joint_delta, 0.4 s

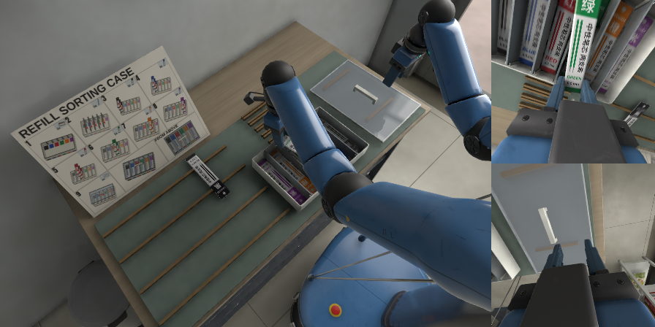R joints 34 -2 117 3 -110 -24, 376 -402 108, 10 -2 -99, -15 -99 0, 44. L joints -28 28 70 4 -105 -147, 513 -32 79, -14 -1 -99, -8 100 0, 33. Torso joints 709. Base. Camera 246 395 830, 35 -34 -87, -76 -65 -5

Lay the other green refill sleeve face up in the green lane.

L482511482486503388467 B500500500
